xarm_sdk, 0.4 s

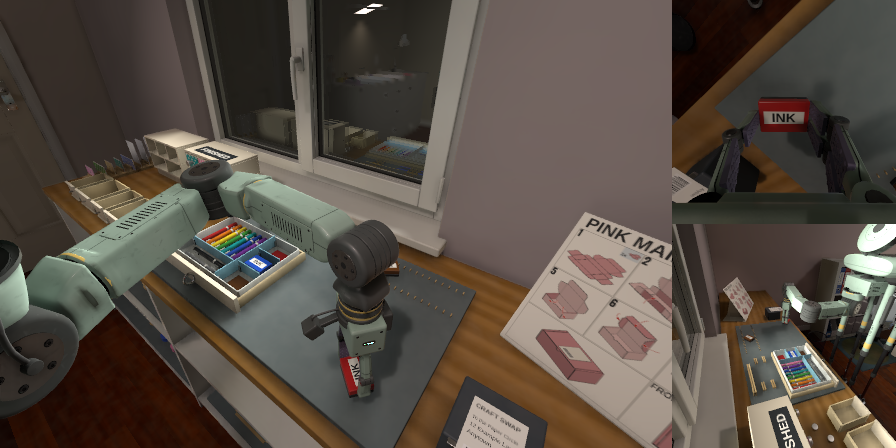R 556 -268 78, 1 0 -100, 62 79 0, 62. Base. Camera 290 -427 563, 67 51 -54, 61 -79 0
arm.set_servo_cartesian([556.3, -268.2, 78.3, 180.0, 0.5, 141.8])
arm.set_gripper_position(436)
base.move(0.0, 0.0, 0.0)

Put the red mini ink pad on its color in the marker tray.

arm.set_servo_cartesian([584.2, -205.8, 100.6, 180.1, 0.3, 178.6])
arm.set_gripper_position(411)
base.move(0.2, -0.1, 0.0)
